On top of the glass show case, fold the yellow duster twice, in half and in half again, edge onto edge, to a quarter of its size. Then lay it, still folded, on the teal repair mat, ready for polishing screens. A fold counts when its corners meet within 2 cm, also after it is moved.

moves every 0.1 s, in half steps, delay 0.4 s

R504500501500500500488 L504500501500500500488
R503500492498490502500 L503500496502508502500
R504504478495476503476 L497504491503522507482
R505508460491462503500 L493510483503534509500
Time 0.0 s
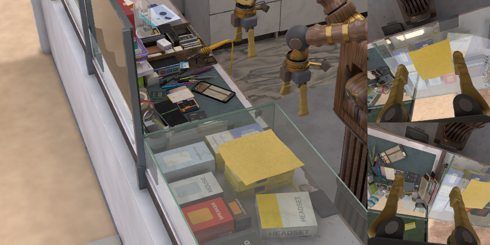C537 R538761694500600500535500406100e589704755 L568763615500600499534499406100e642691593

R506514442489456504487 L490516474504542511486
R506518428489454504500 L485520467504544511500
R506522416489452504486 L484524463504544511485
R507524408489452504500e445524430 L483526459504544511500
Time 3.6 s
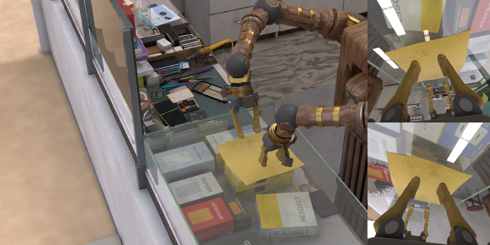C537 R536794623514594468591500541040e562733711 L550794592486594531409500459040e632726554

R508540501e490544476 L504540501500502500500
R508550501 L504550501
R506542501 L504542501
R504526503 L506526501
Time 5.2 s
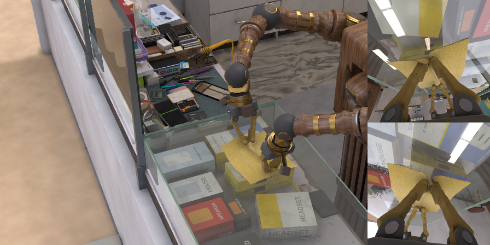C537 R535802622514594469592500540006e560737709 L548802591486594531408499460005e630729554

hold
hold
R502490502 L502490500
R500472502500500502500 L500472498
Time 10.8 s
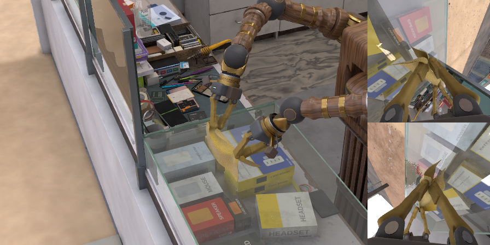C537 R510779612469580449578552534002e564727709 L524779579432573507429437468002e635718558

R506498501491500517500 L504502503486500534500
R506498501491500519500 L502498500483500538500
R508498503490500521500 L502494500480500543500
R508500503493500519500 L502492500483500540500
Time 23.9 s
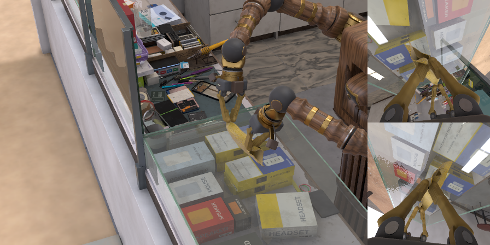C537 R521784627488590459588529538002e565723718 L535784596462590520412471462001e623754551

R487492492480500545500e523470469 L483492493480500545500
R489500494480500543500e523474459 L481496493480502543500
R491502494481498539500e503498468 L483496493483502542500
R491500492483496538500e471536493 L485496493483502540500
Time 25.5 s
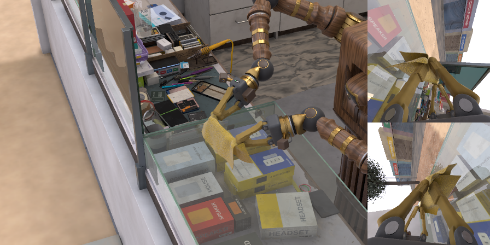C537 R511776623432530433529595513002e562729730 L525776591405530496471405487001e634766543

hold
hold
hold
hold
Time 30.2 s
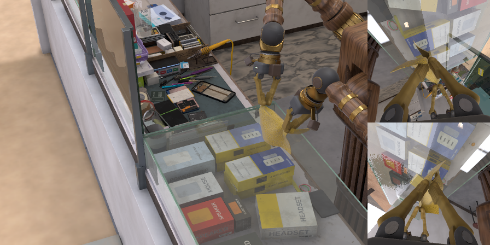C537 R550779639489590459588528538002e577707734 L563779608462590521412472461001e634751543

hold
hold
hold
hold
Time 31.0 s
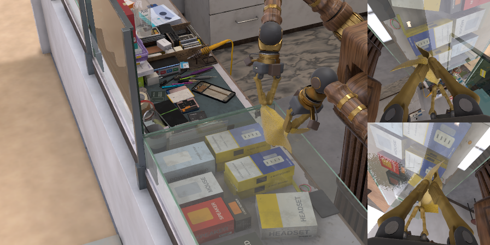C537 R550779640492591459589525539002e576708734 L563779608464591521412474461001e634751544

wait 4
R494512499503500492500 L496512497504500490500
R485526495509500483500 L487524492509500481500
R468532486513500474500 L468532482513500474500
R451530479515500470500 L453530476515500470500
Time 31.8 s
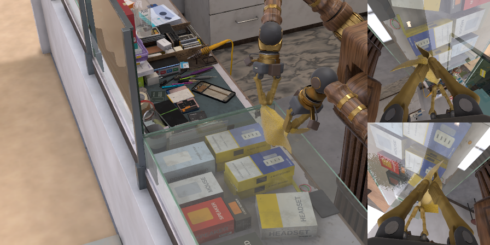C537 R550779640492591459589526539002e576708734 L563779608464591521412474461001e634751544

R442524474516500468500 L442524472516500468500e438520544
R436522471514500468500 L436520471516500468500e428520555
R434522471513500470500 L434522469513500470500e422520564
R434526471511500473500 L434524469513500474500
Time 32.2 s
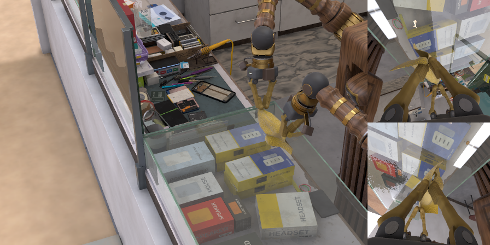C537 R546783638500593463590515540002e573712731 L560783606473593525410484460001e632753544

R440534474510500479500 L438534471510500479500
R445544475507500485500 L442542474507500485500
R451550479 L447550475
R457552480500502500500 L453552478500500500500
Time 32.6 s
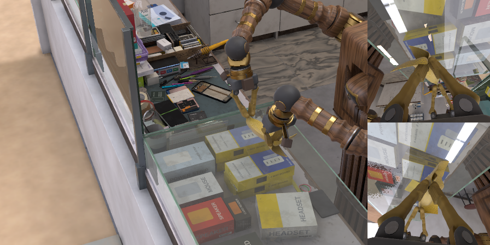C537 R535787634517594471591496540002e566722719 L549787602490594533408504460001e624755550

R464550486 L463548481497500506500
R473542489499502506500 L470540485497500508500
R487528496499500506500 L483526491
R498514502 L492514497
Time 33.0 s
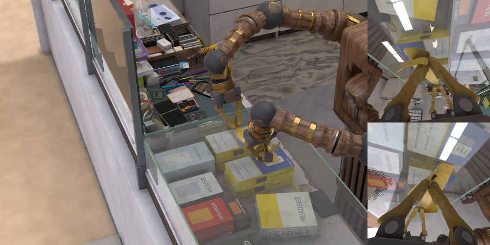C537 R525794629526593474590486540002e562734705 L539794597499593537409514461001e616756559

hold
L504500503498498502500
hold
hold
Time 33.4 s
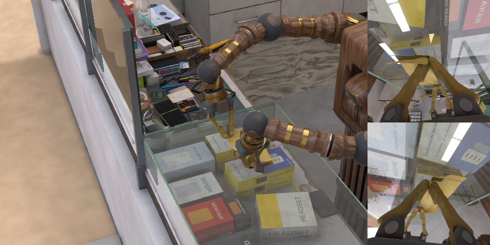C537 R520800627524593474591488540002e562741698 L533800595496593536409511461001e613759562

hold
R511508506 L504504501
R510512504 L502510500
R510514504
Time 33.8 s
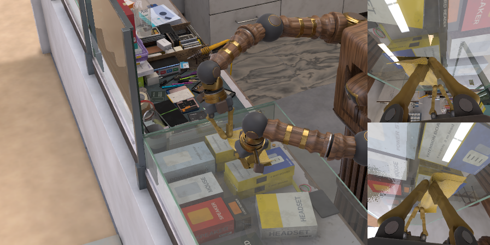C537 R519800627523594473591489540002e562741698 L533800595495593535409510460001e613759562

hold
hold
hold
R509484506496500510500 L506484503497500508500e489506516
R509462506493500519500 L508464503493500519500e500500498
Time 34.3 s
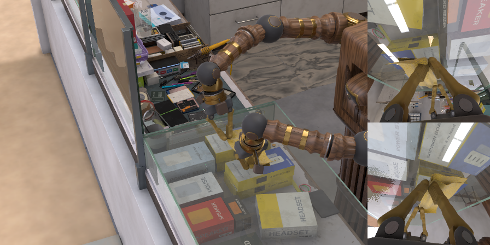C537 R519802626523594473591489540002e562742697 L533801594495594535409510460001e612759562

R511436506487500530500 L509440506487500528500
R513420508484500536500e505446552 L513422506484500536500
R513414506481500539500 L513412506481500539500
R511416506479500543500 L511414506480500543500
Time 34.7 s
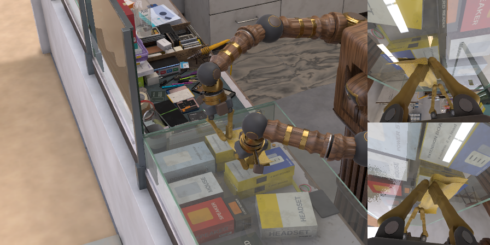C537 R519801626521594473591491540002e562742698 L533801594493594534409508460001e613759562

R506424501478500545500 L506424503480500545500
R500438500478500545500 L500440500480500545500e519494483
R494456497478500545500 L494458497480500545500
R492474497480500543500 L490474496480502543500
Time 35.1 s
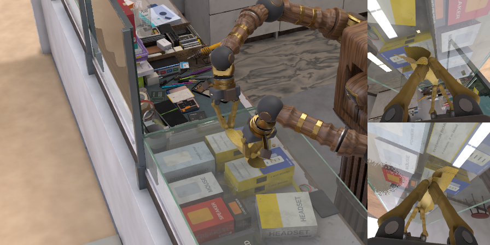C537 R520789627503594465591512540002e563729709 L534789595475593526409487460001e618755556

R498486498484500532500 L494486497486502532500
hold
R504496501
hold
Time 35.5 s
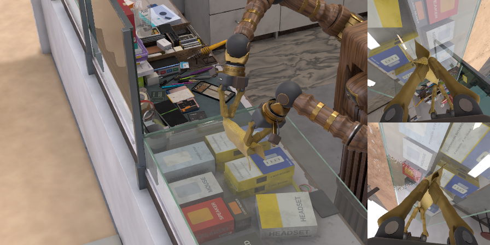C537 R519780626480587454584539537002e568718718 L533780595452586516416460463001e625752550

hold
hold
hold
hold
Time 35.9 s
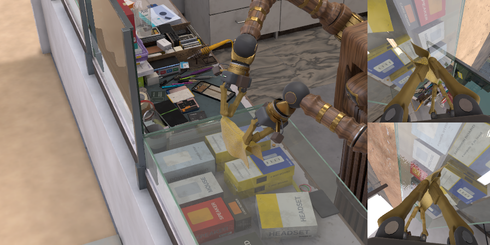C537 R519779626471582450579550535002e571714721 L532779594443581513421450466001e628752548

L506498503
hold
hold
hold
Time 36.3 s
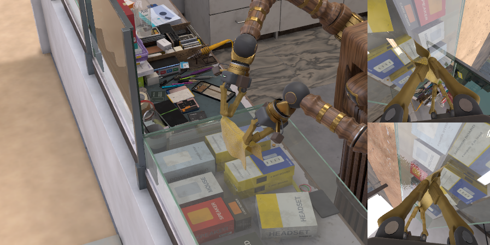C537 R519779626471582450580550535002e571714721 L532779594443581513421450466001e628752548

hold
hold
hold
hold
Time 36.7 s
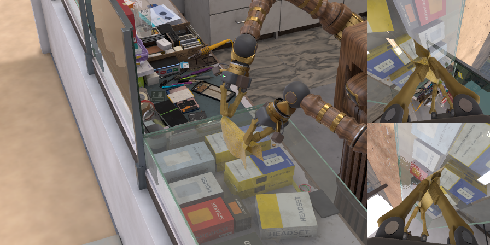C537 R519779626471582450580550535002e571714721 L532779594443581513421450466001e628752548

hold
hold
hold
hold
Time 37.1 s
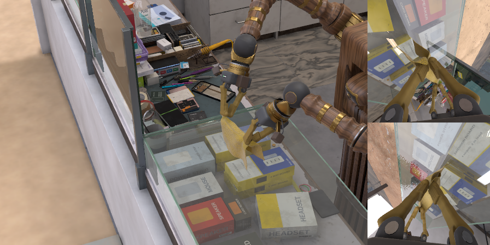C537 R519779626471582450580550535002e571714721 L532779594443581513421450466001e628752548

hold
hold
hold
hold
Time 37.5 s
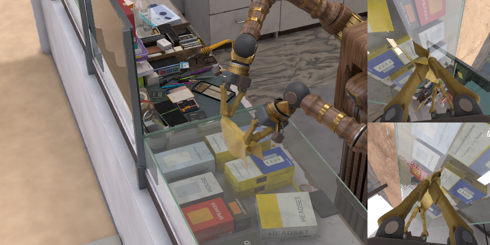C537 R519779626471582450580550535002e571714721 L532779594443581513421450466001e628752548

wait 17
R506508503499500506500 L506512503497500504500
R510520504497500508500 L510526504497500508500
R525526510496500510500 L525532510497500508500
R542524517497500508500e498502498 L540528517497500508500
R558516526 L556520526
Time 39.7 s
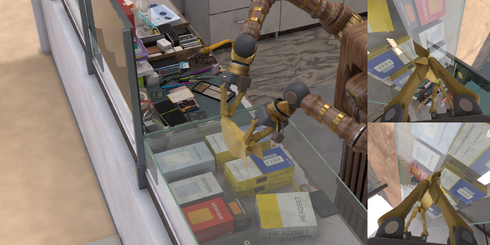C537 R519779626471582450580550535002e571714721 L532779594443581513421450466001e628752548

R568512530 L566512531e512520490
R570508532 L568508532500500498500
R566508529502500498500 L564506529501500496500
R549504521 L547504522
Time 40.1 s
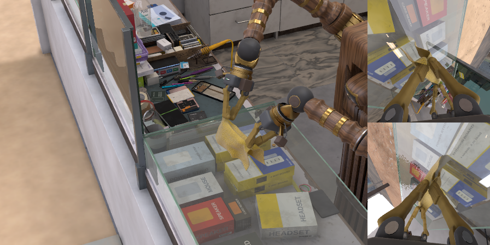C537 R521783627467580449578553534002e573711721 L535783595440579511423446466001e630754546

hold
R513500504500500498500
hold
hold
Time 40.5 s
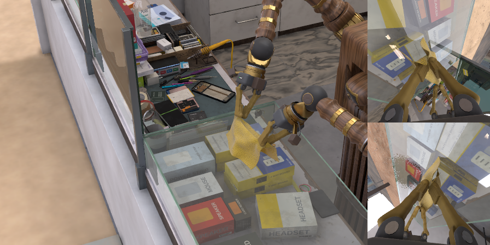C537 R531784632467579449577554534002e579704723 L545785600440579511423446466001e634755543

hold
hold
hold
hold
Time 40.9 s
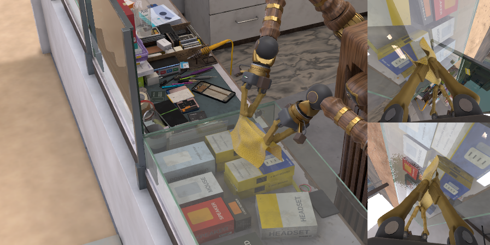C537 R534785633468580449578553534002e580703724 L548786601440579511423446466001e635755542

hold
hold
hold
hold
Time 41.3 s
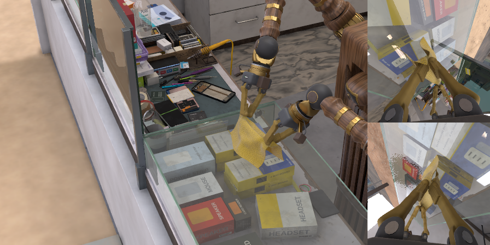C537 R534785633468580449578553534002e580703724 L548786601440580511422447466001e635755542

hold
hold
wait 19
R500500500506500487500 L500500500507500485500
R498502500513500472500 L498500500515500470500
